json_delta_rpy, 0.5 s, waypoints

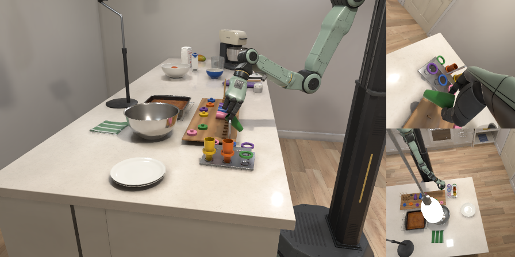R 550 313 139, 29 -10 -95, 6 99 -9, 22, tips 20 27 148, 20 82 150, 8 54 75, -13 52 68. Base. Camera 496 1556 588, 16 -91 -38, -98 -17 0

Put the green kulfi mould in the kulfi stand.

{"arm": {"position": {"x": -61.3, "y": 137.5, "z": 14.3}, "rotation": {"roll": 1.2, "pitch": -32.5, "yaw": 1.2}, "grip": 0.05, "thumb": {"thumb_x": 0.6, "thumb_y": 11.3, "thumb_z": -2.4}, "index": {"index_x": 2.0, "index_y": -11.6, "index_z": -2.4}, "middle": {"middle_x": 0.0, "middle_y": -0.4, "middle_z": 0.2}, "ring": {"ring_x": 0.0, "ring_y": 0.1, "ring_z": 0.0}}, "base": {"forward": 0.1, "left": 0.0, "turn_left": 0.0}}
